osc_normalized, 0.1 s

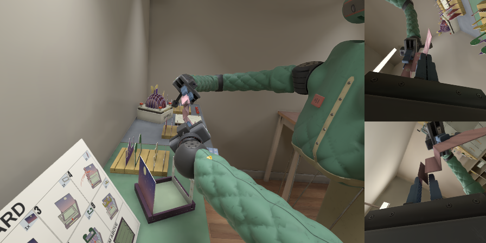R 638 -28 365, 1 100 -3, -74 -1 -67, 17. L 633 43 279, -1 -100 3, 78 -2 -62, 0. Camera 694 681 519, -6 -94 -33, -100 3 8

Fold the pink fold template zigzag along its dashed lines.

[-0.001, -0.003, 0.011, 0.003, -0.139, 0.015, 0.60, -0.002, -0.001, 0.001, 0.000, 0.000, 0.000, 0.99]
